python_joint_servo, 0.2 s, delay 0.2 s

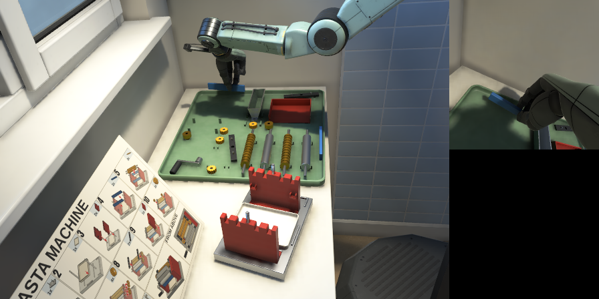R joints -32 42 52 -37 -93 89, 704 240 76, -1 1 -100, 50 -86 -1, 2, tips 19 45 148, 31 65 150, 9 67 149, -14 51 67. Torso joints 689. Base. Camera -371 912 720, 70 -40 -59, -56 -82 -11
arm.servo_j([-0.551, 0.726, 0.901, -0.639, -1.630, 1.553])
arm.gripper.move(0.002)
arm.move_thumb(0.019, 0.045, 0.148)
arm.move_index(0.031, 0.065, 0.150)
arm.move_middle(0.009, 0.067, 0.149)
arm.move_ring(-0.014, 0.051, 0.067)
torso.move(0.689)
base.move(0.000, 0.000, 0.000)

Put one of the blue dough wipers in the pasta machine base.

arm.servo_j([-0.669, 0.540, 1.282, -0.651, -1.723, 1.365])
arm.gripper.move(0.000)
arm.move_thumb(0.024, 0.080, 0.133)
arm.move_index(0.027, 0.048, 0.143)
arm.move_middle(0.007, 0.052, 0.142)
